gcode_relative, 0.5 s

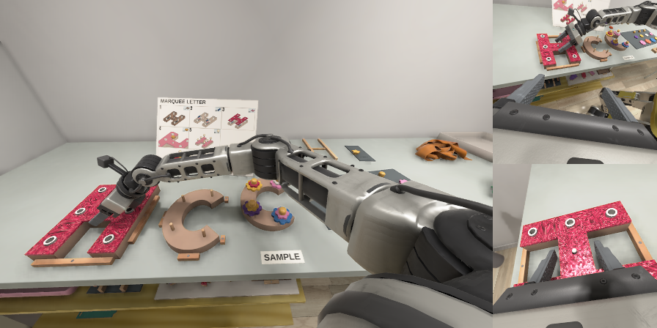R 596 88 42, 43 65 -62, 83 -55 0, 71. L 348 327 222, 41 -72 -56, -87 -50 0, 110. Base. Head -35 33. Camera 113 -51 401, 68 -48 -55, -58 -82 0

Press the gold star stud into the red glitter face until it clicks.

T1 G91 G1 X-10.2 Y-39.8 Z49.2 A-1.4 B0.9 C-2.8 S70.9
